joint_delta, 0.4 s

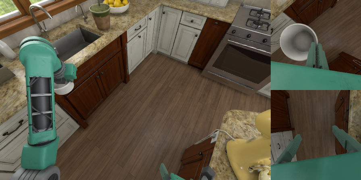R joints -22 -60 68 109 143 113 165, 342 -97 1085, 38 16 -91, 3 -99 -16, 104. L joints 23 -6 58 80 49 -144 60, 469 471 1178, 28 26 -92, 52 -85 -9, 6. Torso joints 424. Base. Camera 264 32 1637, 52 26 -82, 45 -89 0

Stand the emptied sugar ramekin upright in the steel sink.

R498502500498500500502500 L500503500498499499499494 B524539502
